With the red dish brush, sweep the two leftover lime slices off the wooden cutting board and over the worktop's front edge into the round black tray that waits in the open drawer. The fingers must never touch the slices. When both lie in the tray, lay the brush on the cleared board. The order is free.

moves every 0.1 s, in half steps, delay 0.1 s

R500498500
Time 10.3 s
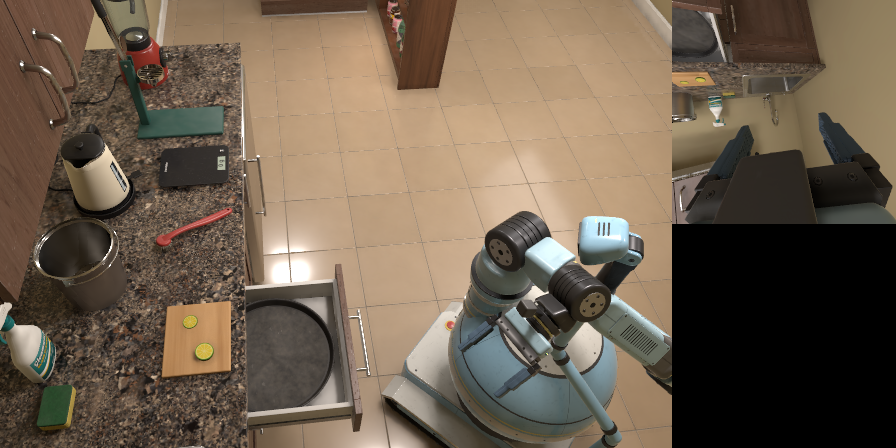C552 R572746352426551456550499414094e699788371

R506488496505500498500
R518470491513500495500
R531448486522498495500
R543430485530496492500
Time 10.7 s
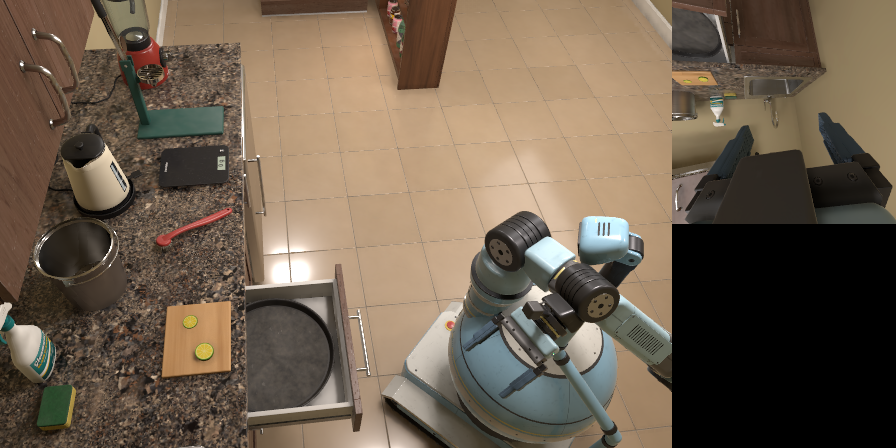C552 R574742351427555460551504414094e699785371

R550412484536494490500
R555396486540490490500e476408517
R554384493541486493500
R550380502540482495500
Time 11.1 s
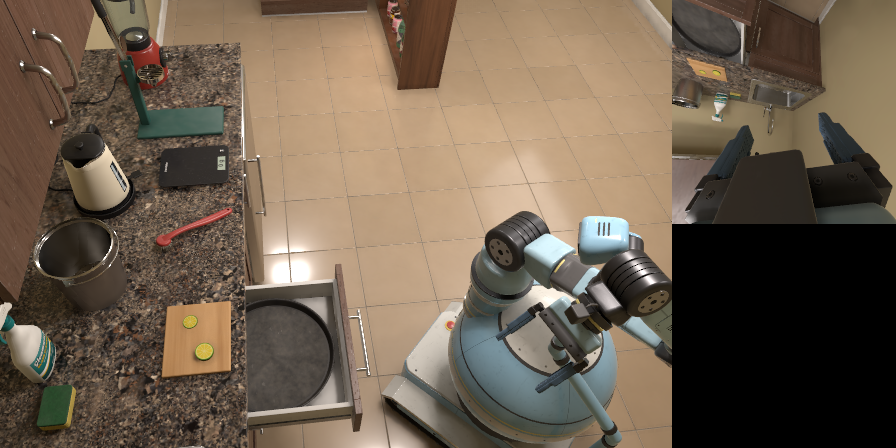C552 R585723348433569473556523421094e696769375

R545376513537476496500
R538374518533472496500
R528374529529468499500
R521374539528464502500
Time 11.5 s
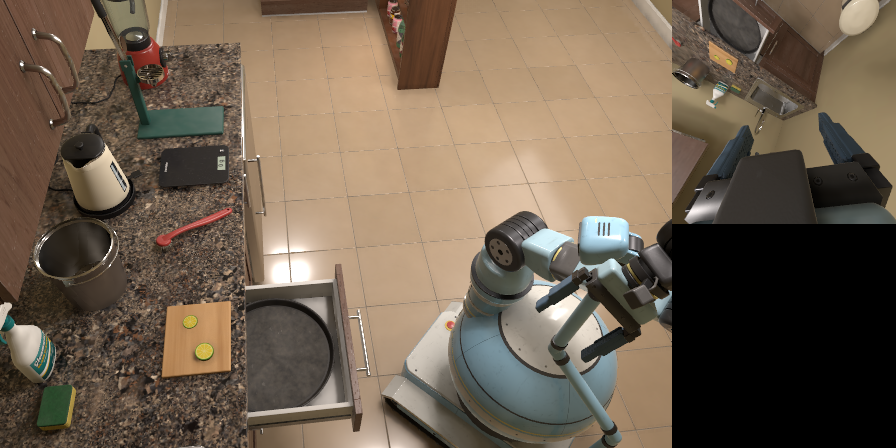C552 R595696351439577482569541441094e690745384

R513376548525462503500
R502382556522460506500
R491388566519458507500e451414570
R481394573516458508500e447420570
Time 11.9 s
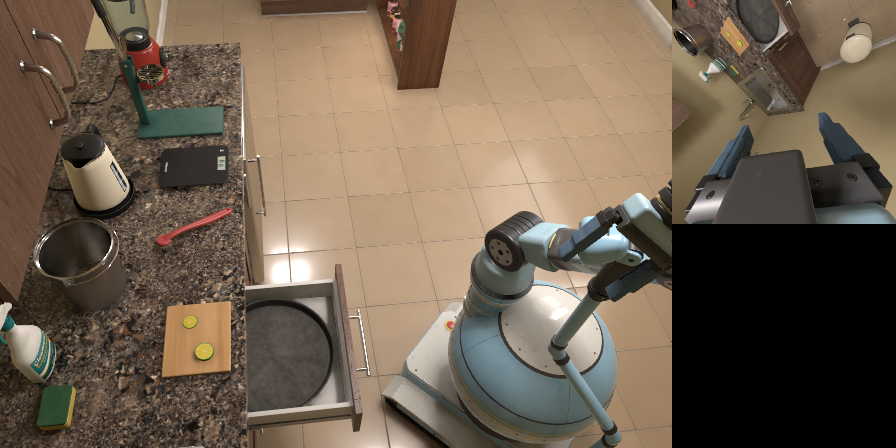C552 R597670362442579479580552471094e680722399

R464406580515460510500e448426573
R453418589513460510500e449434575
R437438592514462509500
R422458594513468506500
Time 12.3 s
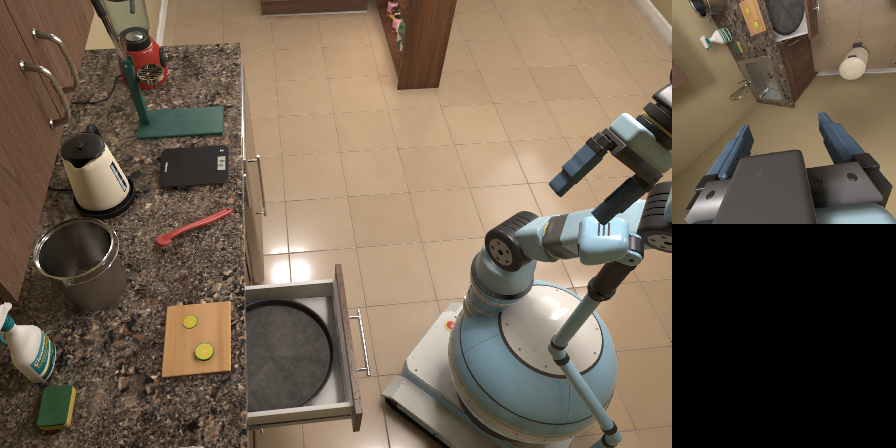C552 R589651380444578471581559502094e669706415

R411482589512476503500
R404504585511482501500
R399522578510488498500
R397538573509492495500
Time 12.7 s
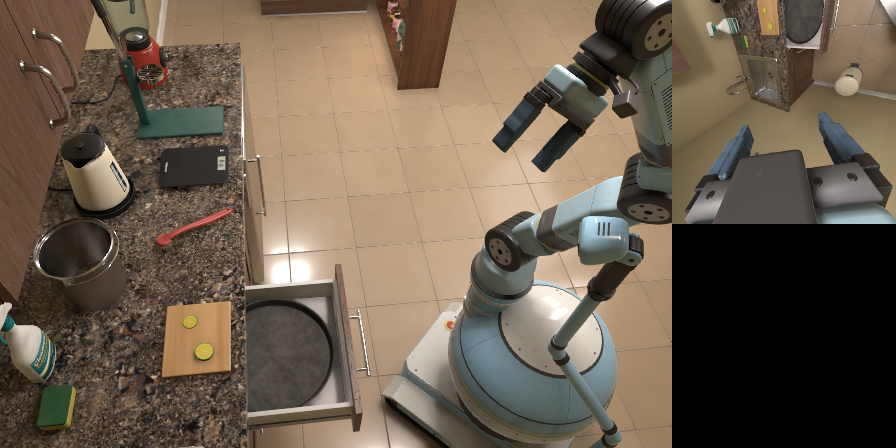C552 R567650401449580469578558522094e656696427

R398550565509494495500
R398558560510496494495e465488517
R400564557510498494500e465488517
R403570556508498493493e465490514
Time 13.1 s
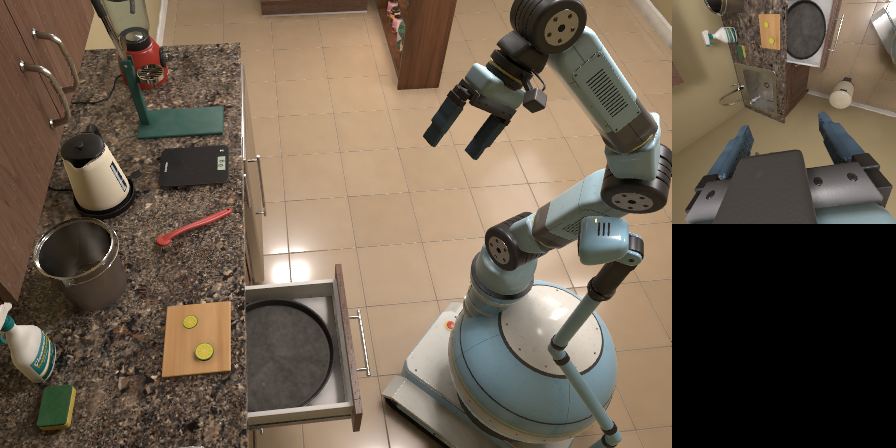C552 R547661413453584472579554528092e650694430

R407574551507498494500e465492512
R406576553507498494500e464492516
R408580549508496497500e462490520
R408582549508496497495e461490521
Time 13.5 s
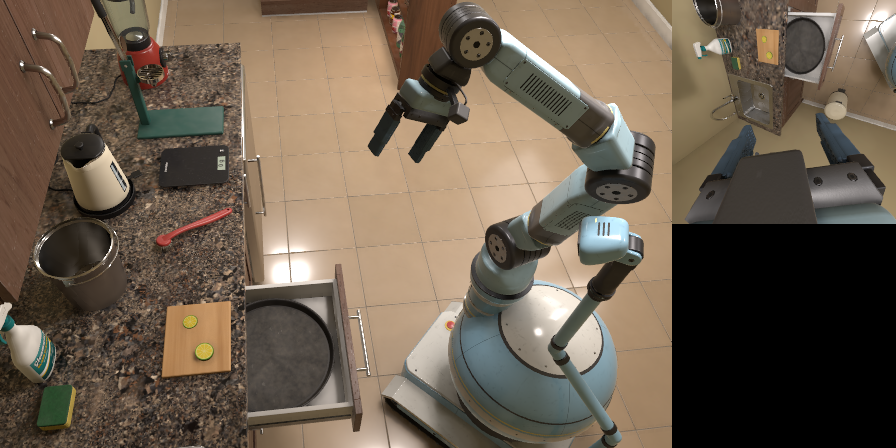C552 R527677424458587475581548533087e642692434

R412584549510494498500e461490526
R414586550509492500500e461490530
R416588551510490502500e463490536
R416588551511488505496e463490540
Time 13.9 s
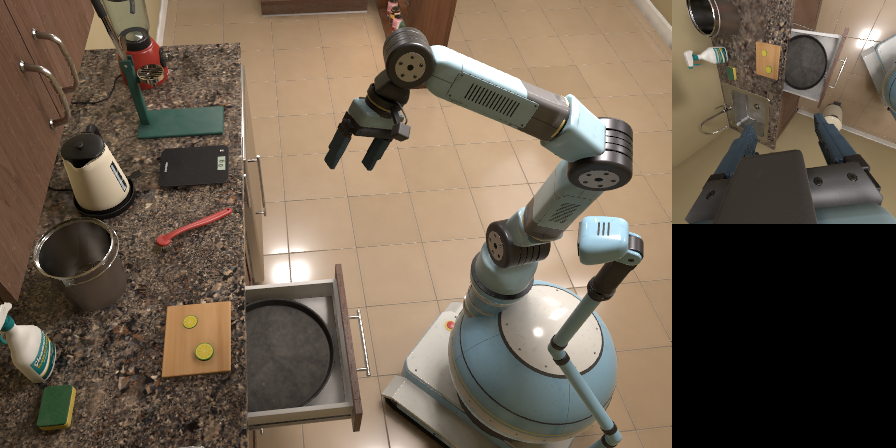C552 R508696435461589478580545541082e633690440

R420590553512484508500e463490545
R421590553513482510497e464490552
R429584551512482512500e467490569
R442570543512482512500e472496540
